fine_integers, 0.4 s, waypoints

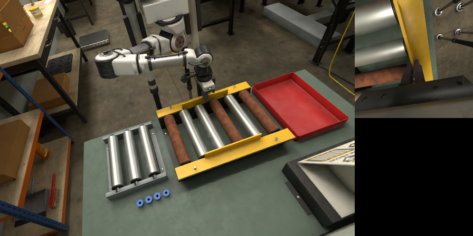R 522 53 119, 0 0 -100, -100 -1 0, 6. Base. Camera 1137 -170 768, -65 8 -76, 28 95 -15
52161,5302,11862,-22305,22117,55,560,0,0,0

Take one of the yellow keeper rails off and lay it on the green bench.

52318,5337,15180,-22311,22122,69,39,-2,0,0
